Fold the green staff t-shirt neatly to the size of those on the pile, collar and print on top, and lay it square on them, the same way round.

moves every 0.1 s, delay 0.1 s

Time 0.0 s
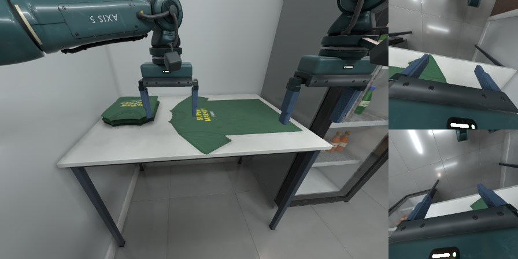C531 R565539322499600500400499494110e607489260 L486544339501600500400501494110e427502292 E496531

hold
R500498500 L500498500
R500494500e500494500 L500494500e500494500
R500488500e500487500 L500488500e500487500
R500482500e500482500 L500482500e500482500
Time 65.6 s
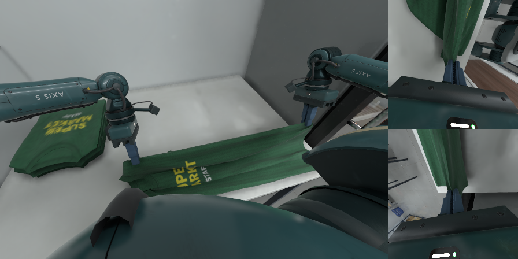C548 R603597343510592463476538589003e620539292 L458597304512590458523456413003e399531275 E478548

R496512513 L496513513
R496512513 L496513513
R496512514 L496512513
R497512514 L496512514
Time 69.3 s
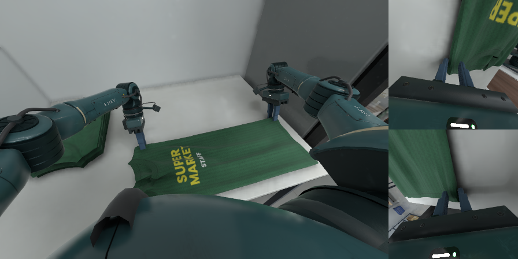C548 R594621375512591460477542588024e585555324 L450621335511590458523456413026e427551288 E478548

R500489504 L499489504
R499486505 L499485505
R499484505 L499483505
R500483504499500500525 L499483505500500500535
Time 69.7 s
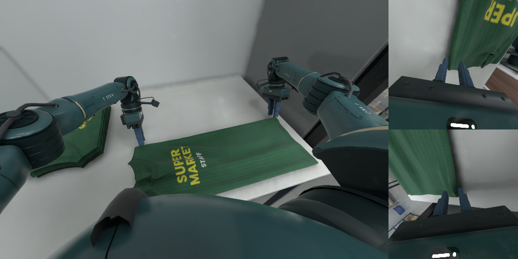C548 R594616377512591460477542588024e584553325 L449616337511590458523456413026e429549288 E478548

R499483501502500501500 L499483501502500500500
R498484496506502501500 L500485497505500501500
R498485489508503501500 L500485490508500503500
R496485484508503502500 L501485485509500503500
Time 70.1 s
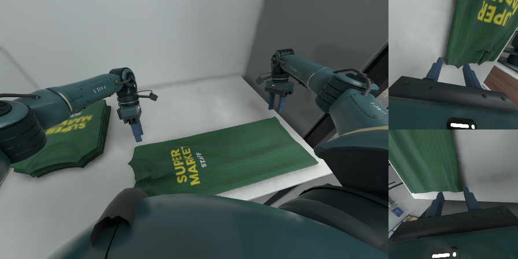C548 R593609376510593464478537590049e589550322 L449609337510592462524461411053e424543288 E478548

R495486481508502502500 L500487482508500502500
R495487479508503502500 L501491481508500502500e471479485
R494488479507505502500 L502495480507500502500e476483486
R493489480506507501500 L502498480506500501500
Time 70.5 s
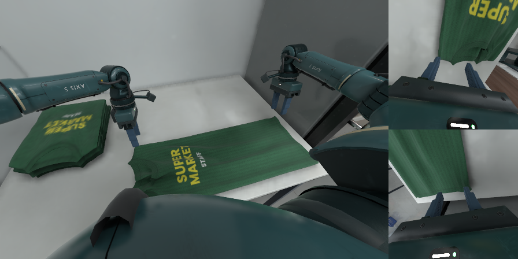C548 R591603368507597476481525595049e606547311 L449604329506597475525474407061e408534282 E478548

R492489481506508501500 L502500481505500501500
R491491479505509501500 L501502481505500501500
R491491479505509501500 L502501481505500501500
R489491479505509501500 L502501480505500502500
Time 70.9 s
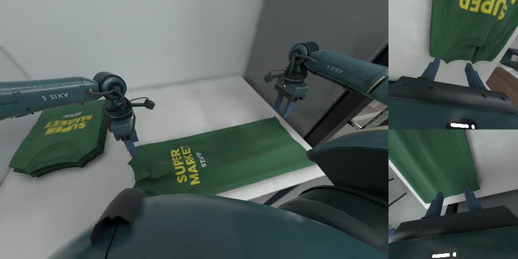C548 R587599360503599484493516598049e615543301 L450604321505598483525482405061e400530276 E478548

R488491478505509500500 L502502479505500502500
R488492477505509500500 L502503479506500501500
R487493476505509501500 L502503478506500501500
R486493476505509501500 L503503477505500502500
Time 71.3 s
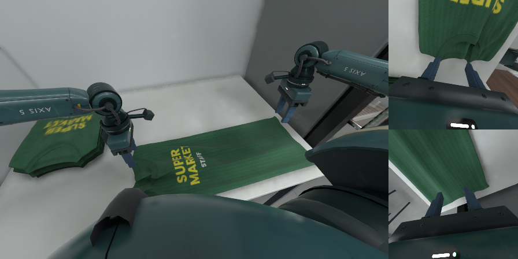C548 R582595350502600492506508599049e621538292 L451605312503600492526491404061e394528271 E478548

R485494475505509501500 L503505477505500502500
R485495474505508501500 L503506477505500501500
R489497480503506500500 L502504482504500501500
R495499491501503500500
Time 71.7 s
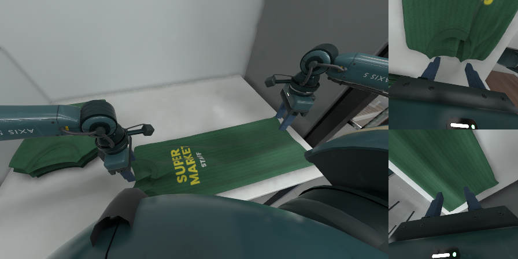C548 R576592339500600500518500598049e624534283 L452607302500600499526499403061e391526267 E478548

hold
hold
L500502500500500500504
L501509500
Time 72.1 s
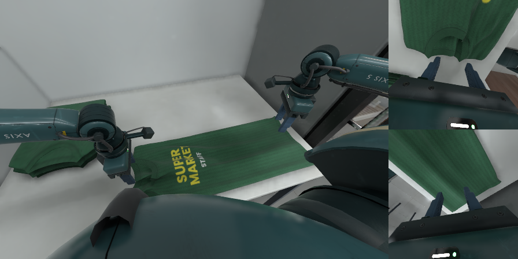C548 R575592338500600500520500598049e625533281 L452607301500600500526500403061e390526267 E478548

L502516500
L502518500e505507506
L502517500
L502515501
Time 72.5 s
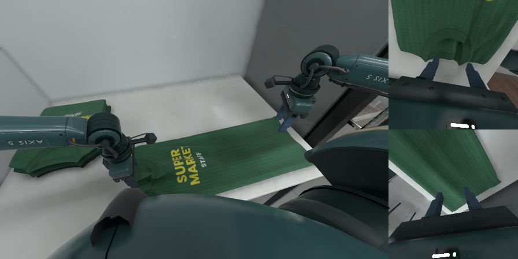C548 R575592338500600500520500598049e625533281 L453614301500600500526500403065e391529268 E478548

L502515501
L501513501
L500511500
L500510500
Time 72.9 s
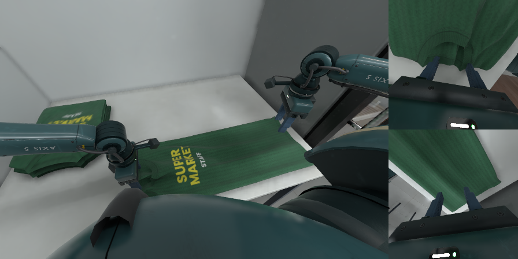C548 R575592338500600500520500598049e625533281 L454620301500600500526500403065e392532270 E478548

L500509500
L500508500
L500507500
L500506500
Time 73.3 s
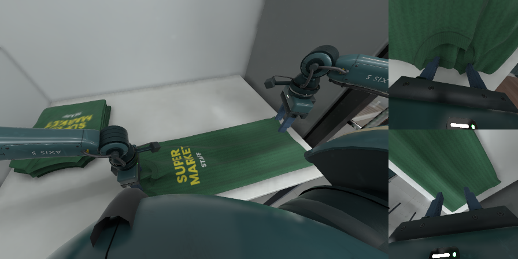C548 R575592338500600500520500598049e625533282 L454624301500600500526500403065e393535271 E478548

L500505500500500500512
hold
hold
hold
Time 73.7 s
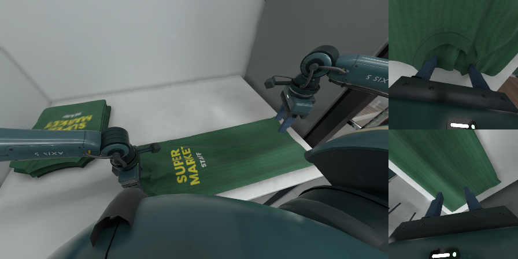C548 R575592338500600500520500598049e625533282 L454625302500600500526500403076e393536271 E478548

L500503499500500500512
hold
hold
hold
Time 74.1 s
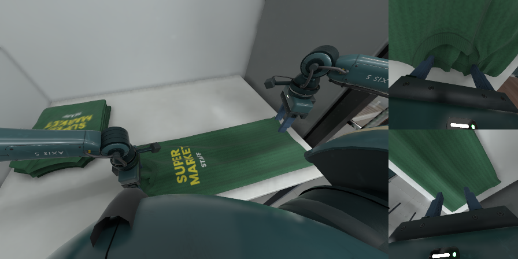C548 R575592338500600500520500598049e625533282 L454625302500600500526500403087e393536271 E478548

L500502499500500500513
hold
hold
hold
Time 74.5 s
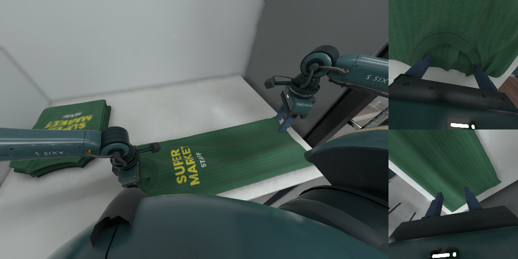C548 R575592338500600500520500598049e625533282 L454625302500600499526499403100e393536271 E478548

L500502499501500501510
hold
hold
L500503499500500500500
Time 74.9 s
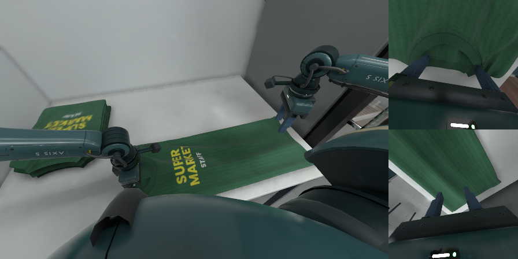C548 R575592338500600500520500598049e625533282 L454625302500600500526500403110e393536271 E478548

hold
hold
L499497499
L500491499
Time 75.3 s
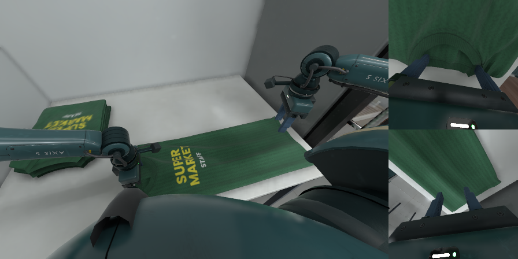C548 R575592338500600500520500598049e625533282 L454625301500600499526499403110e393536271 E478548

L500486500
L500485500
L500484500
L500482501500500500460
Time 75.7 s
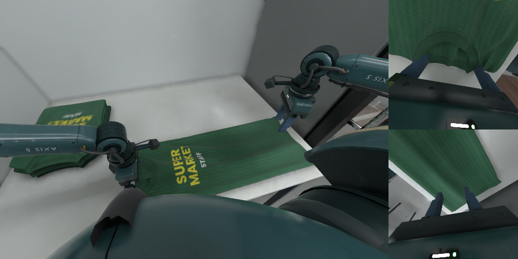C548 R575592338500600500520500598049e625533282 L454619301500600500526500403110e392533270 E478548

L500480502500500500460
L499480503500500500460
L499479506e500486498
L499478509e502485499
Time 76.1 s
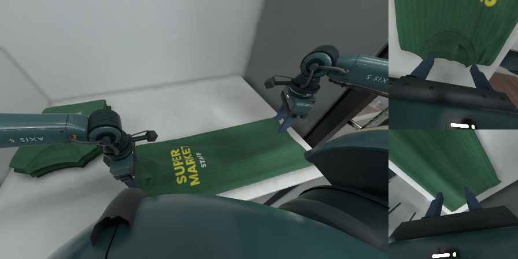C548 R575592338500600500520500598049e625533281 L454610302500600500526500403082e391529269 E478548

L499476513
L498475516
L498473518
L498472520
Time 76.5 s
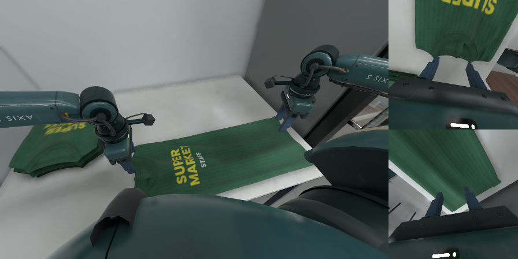C548 R575592338500600500520500598049e625533281 L453600308500600500526500403065e392523268 E478548

L497471522
L497470525
L497469526
L497470525
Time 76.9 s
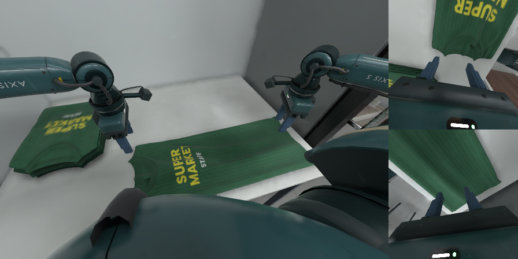C548 R575592338500600500520500598049e625533282 L452587318500600500526500403065e395518269 E478548

L498481516
L499493505
hold
hold
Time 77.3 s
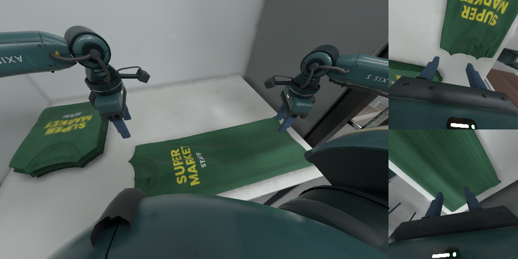C548 R575592338500600500520500598049e625533281 L451580324500600500526500403065e398516271 E478548

L500501500
L502501500500500499500
L506502500500499497500
L512502501500497494500e500502501
L519503501499496490500e501503502
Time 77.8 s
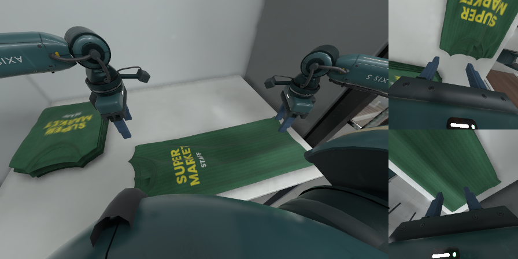C548 R575592338500600500520500598049e625533281 L452580324502600500526500404065e398516271 E478548

L526503502499494487500e501506503
L532502502498492483500e500509503
L538500503498490480500e500512504
L543497505497488477500e500515504
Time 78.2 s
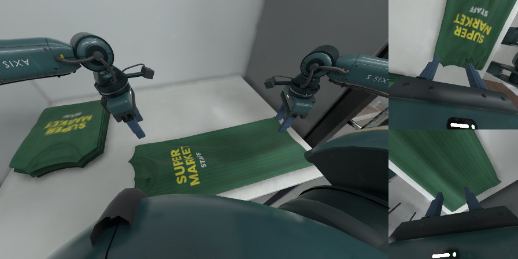C548 R575592338500600500520500598049e625533281 L463582324520598499534492406065e398519272 E478548

L546492506495486474500e500517504
L548487509493484472500e500519504
L549480512492481469500e500520504
L546475517490478467500e500521503
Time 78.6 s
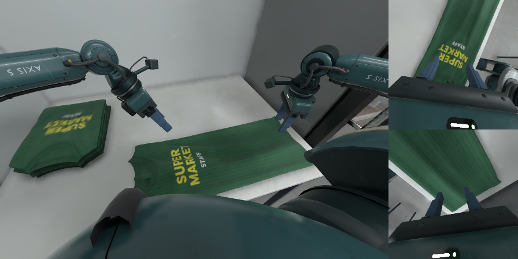C548 R575592338500600500520500598049e625533281 L482578327555584500546470416065e398526274 E478548

L541469522486475466500e501523503
L535464529483473463500e501528503
L524462536481471462500e501529501
Re500501500 L512463543477469461500e502530500
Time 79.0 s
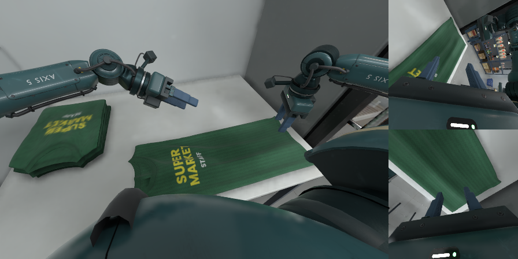C548 R575592338500600500520500598049e625533281 L500565336586549513547432444065e399535276 E478548

L499467549474468460500e503530500
L488475553473468461500
L481482552475468464500
L480489547479470471500
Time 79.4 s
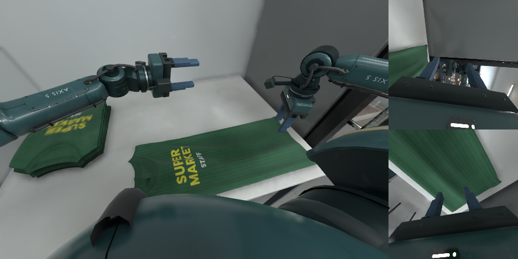C548 R575592338500600500520500598049e625533281 L501552356589507545512401492065e401547276 E478548

L484495540484472479500
L486503535484472484500e514508507
L485514529482473487500e516511507
L484525522479475490500e516509507
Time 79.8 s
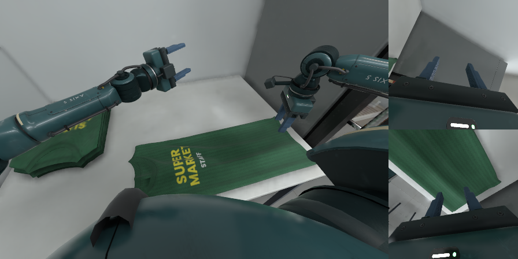C548 R575592338500600500520500598049e625533282 L493549374562497578475405516065e405553278 E478548

L484532515478476493500e515507506
L486540506475477495500e516508506
L489545497473480498500e516506506
L491548488472482500500e516505506
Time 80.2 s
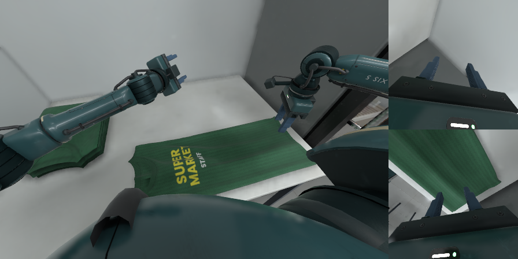C548 R575592338500600500520500598049e625533281 L487563381532521592455418534065e412557281 E478548

L491546482471482500500e515504505
L483541480469478494500e514502505
L469529485470469485500e510499504
L459517491474461479500e507495504
